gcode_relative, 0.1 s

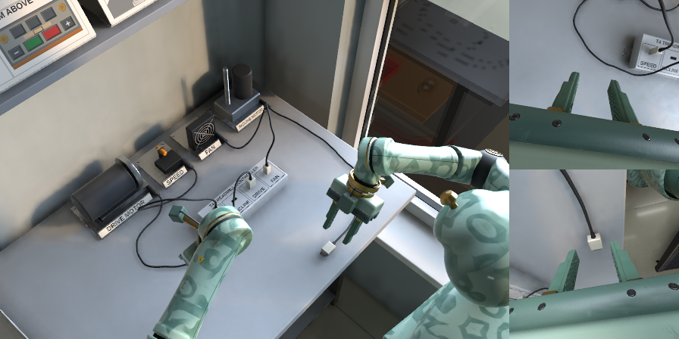R 438 -43 52, -7 46 -89, -99 -16 0, 46. L 533 256 143, 42 7 -90, 16 -99 0, 42. Base. Camera 25 479 1162, 48 -34 -81, -60 -80 -1

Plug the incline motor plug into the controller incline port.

T1 G91 G1 X-0.7 Y4.7 Z-8.8 A0.0 B0.0 C0.0 S41.9
